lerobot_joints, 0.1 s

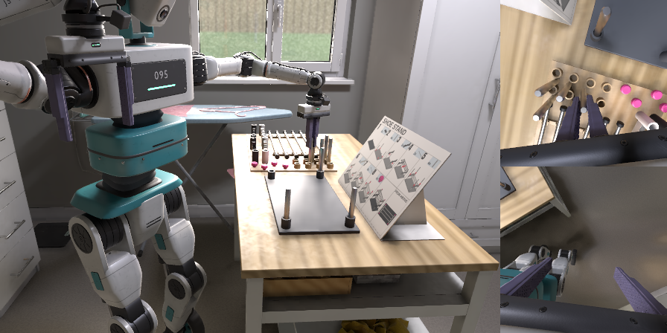R joints 139 70 -94 129 131 -111 66, 260 -280 365, 0 0 -100, 0 -100 0, 128. L joints 97 95 -106 83 90 -81 -42, 327 635 102, 0 0 -100, -50 -87 0, 14. Torso joints 388. Base. Camera 874 -697 553, -50 79 -36, 84 54 2
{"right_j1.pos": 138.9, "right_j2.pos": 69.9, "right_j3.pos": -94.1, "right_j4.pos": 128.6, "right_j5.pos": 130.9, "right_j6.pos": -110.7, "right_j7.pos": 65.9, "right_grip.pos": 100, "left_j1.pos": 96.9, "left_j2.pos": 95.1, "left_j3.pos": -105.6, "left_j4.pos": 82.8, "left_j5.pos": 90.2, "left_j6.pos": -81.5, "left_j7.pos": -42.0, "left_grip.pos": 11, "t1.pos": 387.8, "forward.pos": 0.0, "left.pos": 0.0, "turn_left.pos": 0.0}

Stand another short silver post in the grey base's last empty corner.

{"right_j1.pos": 138.9, "right_j2.pos": 70.0, "right_j3.pos": -94.1, "right_j4.pos": 128.6, "right_j5.pos": 130.9, "right_j6.pos": -110.7, "right_j7.pos": 65.8, "right_grip.pos": 100, "left_j1.pos": 98.4, "left_j2.pos": 95.8, "left_j3.pos": -101.8, "left_j4.pos": 83.9, "left_j5.pos": 89.2, "left_j6.pos": -86.6, "left_j7.pos": -41.5, "left_grip.pos": 0, "t1.pos": 387.8, "forward.pos": -0.1, "left.pos": 0.0, "turn_left.pos": 0.0}
